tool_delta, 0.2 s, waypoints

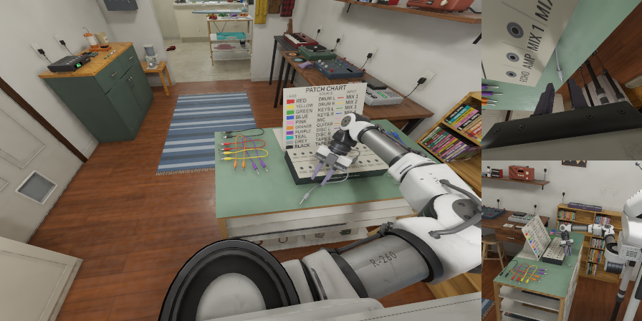R 301 511 357, -32 88 -36, 74 -1 -67, 30. Base. Camera 1356, 0 75 66, 100 0 0

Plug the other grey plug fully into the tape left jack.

R500498515502499502500 B500500500
